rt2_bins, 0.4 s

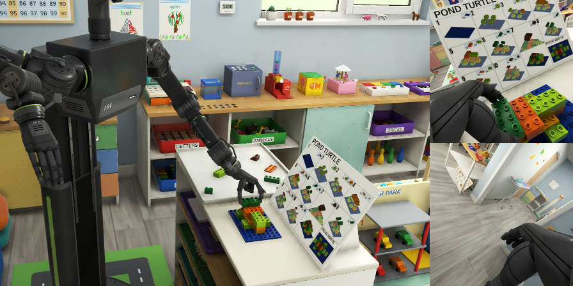R 277 -442 421, -1 0 -100, 92 -39 -1, 81, tips 13 -10 103, 18 89 104, 3 90 105, -11 90 102, -24 88 86. L 478 256 67, 28 -30 -91, -73 -69 0, 58, tips 12 -4 105, 20 -74 105, 5 -74 105, -8 -36 47, -18 -35 43. Base. Camera 1013 -1094 910, -42 82 -40, 88 47 5

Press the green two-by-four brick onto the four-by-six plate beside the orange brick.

0 128 128 128 128 128 128 0 128 128 128 128 128 128 128 128 128 128 128 128 128 128 128 129 127 122 128 128 128 117 127 142 132 129 121 129 128 120 130 128 127 127 128 128 128 128 128 128
